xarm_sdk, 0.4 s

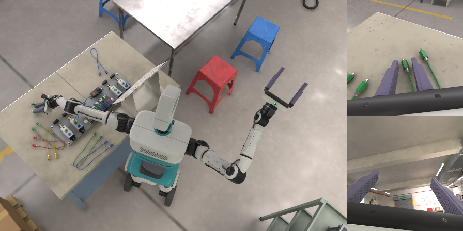R 382 -534 861, 74 -25 62, -13 -96 -23, 128. L 72 937 23, -25 75 -61, 95 31 -1, 32. Base. Camera -581 -115 1995, 44 5 -90, 31 -94 10
right.set_servo_cartesian([382.1, -534.4, 861.2, -20.5, -48.1, -172.2])
right.set_gripper_position(850)
left.set_servo_cartesian([72.0, 936.8, 22.8, -179.5, -52.1, 107.6])
left.set_gripper_position(215)
base.move(0.0, 0.0, 0.0)

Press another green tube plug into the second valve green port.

right.set_servo_cartesian([382.1, -534.6, 861.1, -20.6, -48.1, -172.2])
left.set_servo_cartesian([71.4, 937.9, 14.9, -179.6, -52.0, 107.7])
